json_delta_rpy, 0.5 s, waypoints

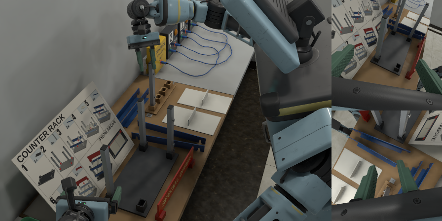R 510 -299 282, -21 43 -88, 90 44 1, 36. L 551 266 264, 5 -91 -40, -100 -5 -1, 110. Base. Camera 294 826 986, 10 -78 -62, -99 -13 -1

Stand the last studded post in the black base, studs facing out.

{"right": {"position": {"x": -2.7, "y": -97.4, "z": -0.6}, "rotation": {"roll": 8.1, "pitch": 3.8, "yaw": -31.9}}, "left": {"position": {"x": 0.1, "y": 0.0, "z": 0.0}}, "base": {"forward": -0.1, "left": -0.1, "turn_left": 0.0}}
